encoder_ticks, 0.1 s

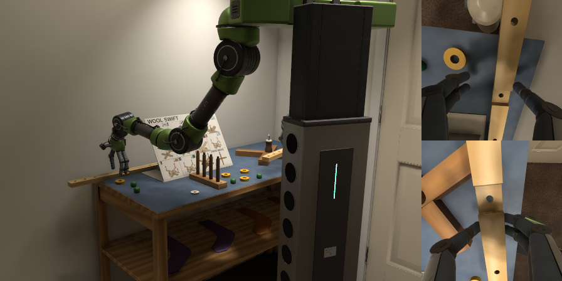R joints 12 6 115 20 -86 145, 539 -287 893, 4 -9 -100, -90 -44 0, 33, tips 0 -25 144, 12 26 147, -12 26 146. L joints 33 31 71 9 -62 167, 624 557 845, 0 0 -100, 93 36 0, 74, tips 0 46 145, 12 -45 147, -12 -45 147. Torso joints 598. Base. Camera -1122 770 1351, 91 -35 -21, -35 -94 0
2180,2122,3353,2271,1074,3697,33,0,-25,144,12,26,147,-12,26,146,2424,2398,2855,2145,1338,3944,74,0,46,145,12,-45,147,-12,-45,147,598,0,0,2048

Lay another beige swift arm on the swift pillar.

2170,2231,3297,2322,995,3648,19,0,9,128,12,-2,136,-12,-1,137,2424,2398,2854,2146,1340,3944,75,0,46,145,12,-45,147,-12,-46,147,598,0,0,2048
